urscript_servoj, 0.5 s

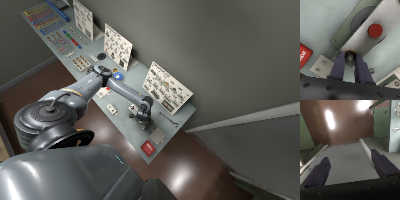R joints 4 136 -4 108 -73 44 112, 355 -504 611, 0 0 -100, 0 100 0, 94. L joints 46 41 -91 114 -72 -42 95, 268 166 123, 0 0 -100, 87 49 0, 25. Torso joints 684. Base. Head 45 69. Camera 200 39 931, 26 26 -93, 71 -71 0
servoj([0.0708, 2.3805, -0.0669, 1.8925, -1.2816, 0.7658, 1.9515]) # right
rq_move(0) # right
servoj([0.7989, 0.7226, -1.5899, 1.9830, -1.2639, -0.7324, 1.6605]) # left
rq_move(186) # left
set_torso([0.684])
set_base([0.000, 0.000, 0.0000])
set_head([0.7839, 1.2004])

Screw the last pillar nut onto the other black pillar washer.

servoj([0.0706, 2.3826, -0.0661, 1.8908, -1.2829, 0.7683, 1.9499]) # right
servoj([0.7621, 0.7259, -1.5406, 1.9832, -1.2902, -0.7464, 2.0919]) # left
rq_move(219) # left
set_torso([0.683])
set_base([0.000, 0.000, 0.0002])
set_head([0.7814, 1.2001])
